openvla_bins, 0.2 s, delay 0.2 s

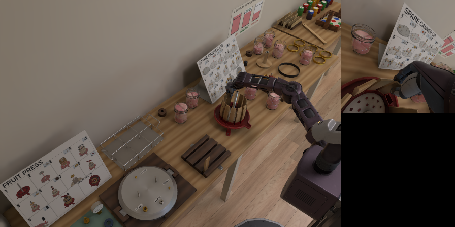R 349 -110 1693, 1 74 67, -20 -65 73, 6, tips 13 27 105, 21 45 106, 6 47 105, -8 35 51, -18 33 46. Base. Camera 1331, 0 -68 -74

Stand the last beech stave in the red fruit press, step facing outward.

128 128 128 128 128 128 67 128 129 128 128 130 128 128 129 128 128 128 129 128 128 129 128 128 128
